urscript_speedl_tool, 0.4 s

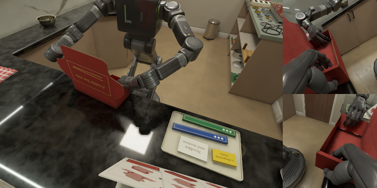R -298 598 740, 18 92 35, 89 0 -45, 7, tips 17 37 123, 21 57 125, 4 62 123, -11 59 120, -28 89 109. L -61 577 611, -15 96 24, 89 23 -38, 39, tips 16 -22 124, 20 -74 125, 4 -78 125, -13 -78 122, -28 -75 109. Base. Camera 621, 3 71 71, 100 -4 0

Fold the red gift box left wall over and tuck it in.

speedl(in_tool([0.000, 0.000, 0.000, 0.00, 0.00, 0.00]), a=5) # right
rq_move(255) # right
set_thumb([0.000, 0.000, 0.000]) # right
set_index([0.000, 0.000, 0.000]) # right
set_middle([0.000, 0.000, 0.000]) # right
set_ring([0.000, 0.000, 0.000]) # right
set_little([0.000, 0.000, 0.000]) # right
speedl(in_tool([0.000, 0.017, 0.024, -0.26, 0.04, -0.02]), a=5) # left
rq_move(181) # left
set_thumb([0.000, -0.011, -0.001]) # left
set_index([0.000, 0.006, 0.001]) # left
set_middle([0.000, 0.008, -0.001]) # left
set_ring([0.000, 0.003, -0.001]) # left
set_little([0.000, 0.003, 0.000]) # left
set_base([0.000, 0.000, 0.000])
